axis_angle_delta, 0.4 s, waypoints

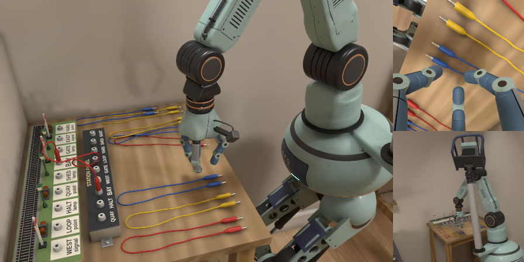R 352 95 73, -1 -1 -100, 100 3 -1, 30, tips 0 -34 147, 15 8 147, -15 9 147. Base. Camera 557 744 612, -24 -80 -55, -96 29 0

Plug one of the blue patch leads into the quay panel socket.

position: -2.6 1.2 -0.8; rotation: 0.15 0.97 0.19 1.7; gripper: 2.9; thumb: 0.0 0.0 0.0; index: 0.0 0.0 0.0; middle: 0.0 0.0 0.0
base: 0.0 0.0 0.0
